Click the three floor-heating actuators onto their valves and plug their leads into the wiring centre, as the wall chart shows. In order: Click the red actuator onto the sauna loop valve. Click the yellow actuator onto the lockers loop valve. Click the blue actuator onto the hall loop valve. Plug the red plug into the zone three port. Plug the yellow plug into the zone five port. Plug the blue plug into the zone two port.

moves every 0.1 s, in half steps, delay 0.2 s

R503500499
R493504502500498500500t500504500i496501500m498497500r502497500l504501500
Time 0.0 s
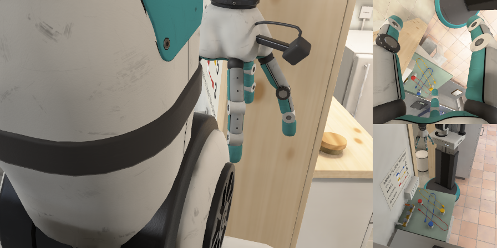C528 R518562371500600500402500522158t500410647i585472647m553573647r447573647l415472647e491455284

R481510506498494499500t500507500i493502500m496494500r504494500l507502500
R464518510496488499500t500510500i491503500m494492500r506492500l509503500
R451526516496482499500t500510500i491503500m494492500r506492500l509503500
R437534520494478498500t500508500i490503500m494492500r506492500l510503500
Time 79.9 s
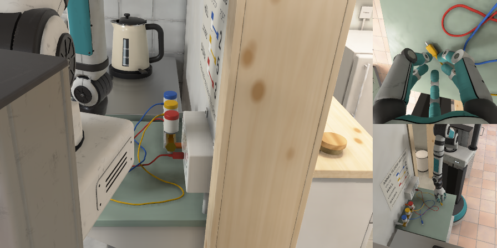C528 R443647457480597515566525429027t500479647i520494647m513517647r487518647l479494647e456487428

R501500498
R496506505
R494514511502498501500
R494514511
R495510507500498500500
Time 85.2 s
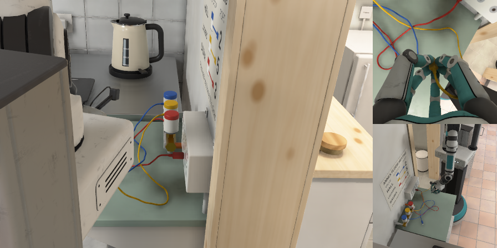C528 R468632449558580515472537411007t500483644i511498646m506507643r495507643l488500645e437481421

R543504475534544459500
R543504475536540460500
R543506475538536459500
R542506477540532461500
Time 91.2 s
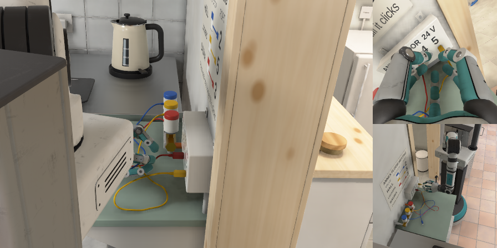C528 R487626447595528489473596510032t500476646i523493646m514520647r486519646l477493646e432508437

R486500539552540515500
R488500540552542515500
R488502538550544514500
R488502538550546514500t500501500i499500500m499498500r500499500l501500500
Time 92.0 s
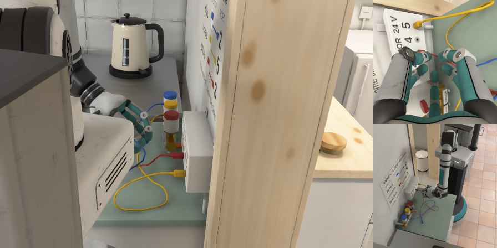C528 R479628465570564469491551585024t500479645i519494645m511515645r488516645l482494645e444498435

R488502540543552511500t500496502i505498503m504505503r497505503l495498503
R489502541543554511500t500498502
R489504541541554511500t500497502r497504503
R487504542536554511500
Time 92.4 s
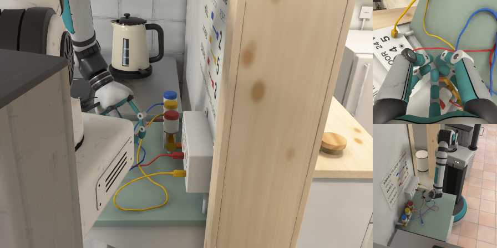C528 R476630474551580468525521594024t500479646i518494645m511515645r489516645l482494645e449496434

R487504542536556511500
R487504542535558510500
R487504542532560512500
R487506542530560511500
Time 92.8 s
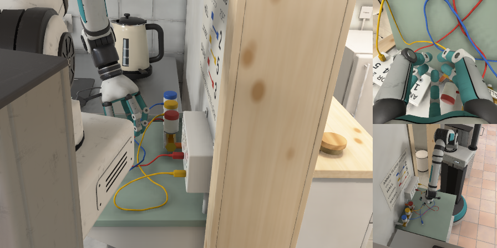C528 R472631484532591474563500578027t500478647i520493646m513517646r487517647l480493646e454496434

R487506542528560512500
R487504542528560512500
R487506542525562513500
R486506544523562513500
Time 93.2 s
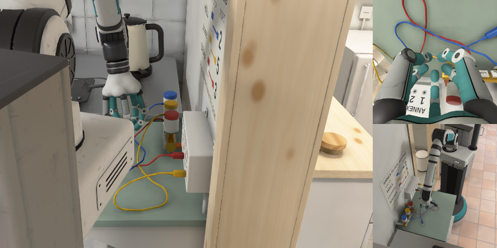C528 R468633494514598483591494540027t500478647i520493646m513517646r487517647l480493646e458497435

R484506543522562514500
R484504543520564516500
R486506544518564515500
R486508546515564516500
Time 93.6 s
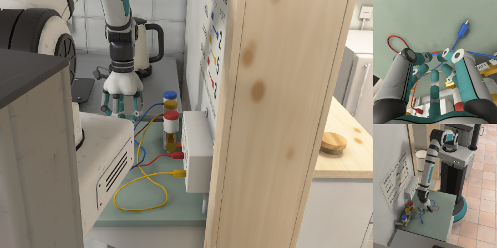C528 R464635505498600496600501492027t500478647i520493646m513517646r487517647l480493646e461499436

R486510546515564518500
R486512544515562518500
R488514540511558517500
R492516535510550514500
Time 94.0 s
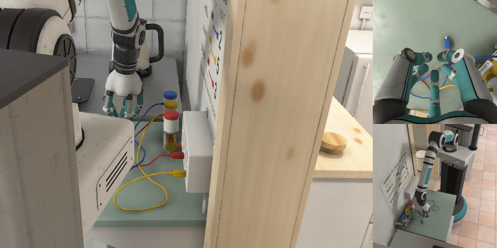C528 R460638516487599511583516447027t500478647i520493646m513517646r487517647l480493646e462502438

R497524526509538512500
R502530518505526508500
R505530508502512505500
R508524501502504501500
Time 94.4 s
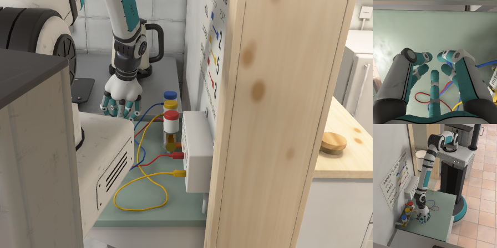C528 R458643523483597520561526425027t500478647i520493646m513517646r487517647l480493646e463508440

R506512496
hold
hold
hold
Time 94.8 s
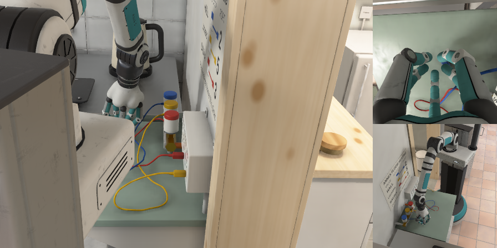C528 R459647523484596521560526424027t500478647i520493646m513517646r487517647l480493646e463511441

R503508497
R505518493
R505518493
R501514496
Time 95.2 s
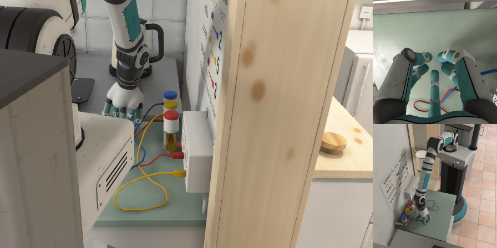C528 R460649523484596521560527425027t500478647i520493646m513517646r487517647l480493646e464512442

R497508501
R492502505
R485502512m501502502
R481502518
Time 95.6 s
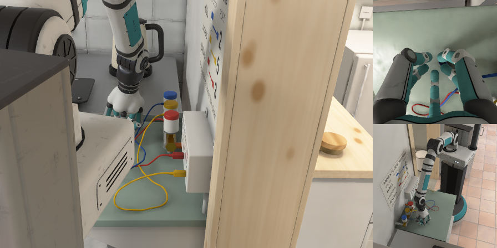C528 R459651523484596521560526425026t500478647i520493646m512516645r487517647l480493646e463514442

R477500522m502503502
R477500522
R479498522m502503502
R480498520m500501500
